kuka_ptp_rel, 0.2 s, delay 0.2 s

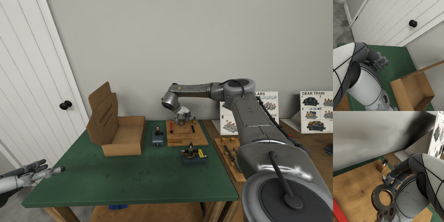R joints 80 73 -88 75 -117 89 -59, 660 -551 97, 13 -8 -99, -13 -99 6, 50, tips 13 17 134, 26 83 135, 6 84 135, -11 47 60. L joints 35 43 -9 142 -137 90 -48, 519 89 258, 43 -86 -29, -77 -51 37, 104, tips 9 10 133, 25 -112 135, 6 -113 135, -11 -113 131. Torso joints 708. Base. Camera 130 -54 573, 72 -50 -49, -57 -82 0

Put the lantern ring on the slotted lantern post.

R: PTP_REL {A1 2.12, A2 -2.45, A3 0.67, A4 2.52, A5 -0.07, A6 2.11, A7 -0.82}
R: GRIP(36.0)
L: PTP_REL {A1 -0.01, A2 0.00, A3 -0.01, A4 -0.05, A5 -0.01, A6 -0.04, A7 -0.03}
